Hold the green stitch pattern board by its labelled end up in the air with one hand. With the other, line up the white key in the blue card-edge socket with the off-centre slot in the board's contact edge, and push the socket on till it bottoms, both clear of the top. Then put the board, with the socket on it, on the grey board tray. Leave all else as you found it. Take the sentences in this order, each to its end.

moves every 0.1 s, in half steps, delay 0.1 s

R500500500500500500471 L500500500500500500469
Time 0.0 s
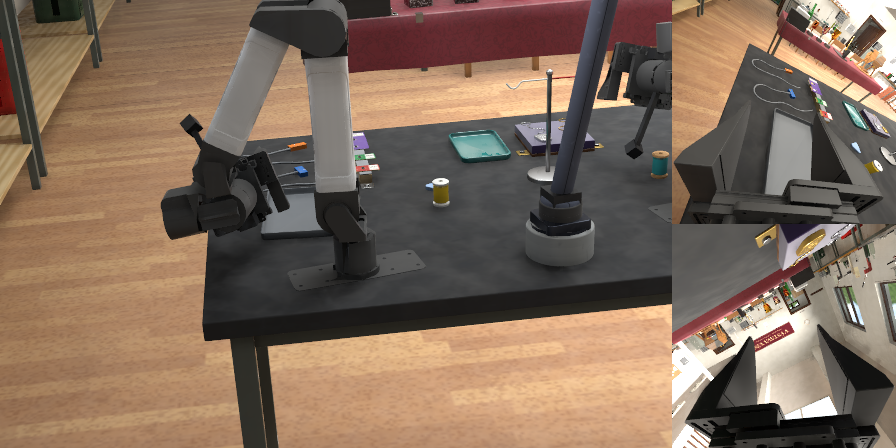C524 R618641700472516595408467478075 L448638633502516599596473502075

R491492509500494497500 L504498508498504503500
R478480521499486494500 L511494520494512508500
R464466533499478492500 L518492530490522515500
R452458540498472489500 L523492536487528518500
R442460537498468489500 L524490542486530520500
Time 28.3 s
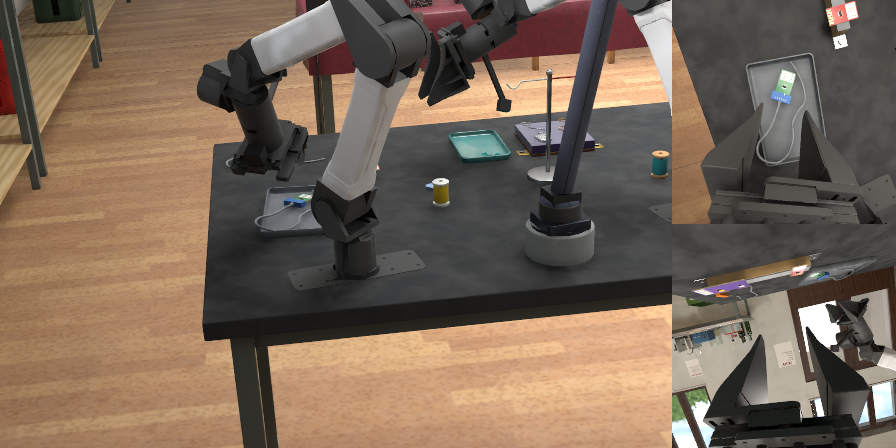C524 R529635696410536477524497403050 L467643646509585552594511466047

hold
hold
hold
hold
hold
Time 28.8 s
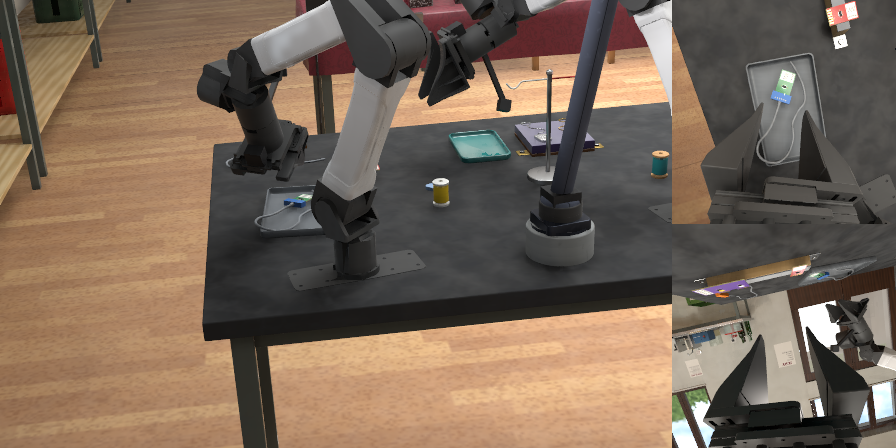C524 R529635696410536477524497403050 L467643646509585552594511466047

done
